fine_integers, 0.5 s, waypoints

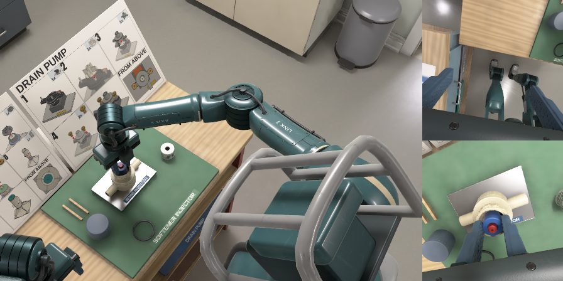R 566 -121 106, 0 1 -100, -12 -99 -1, 27. L 383 228 322, -1 0 -100, 0 -100 0, 110. Base. Camera 59 265 1208, 28 -46 -84, -80 -59 5
56632,-12134,10620,-31300,1910,56,2724,38301,22775,32245,31394,28,-144,11000,0,0,0

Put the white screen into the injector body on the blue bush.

56708,-12199,10521,-31300,1910,56,4224,38327,22757,32233,31396,28,-150,11000,-12,6,-3
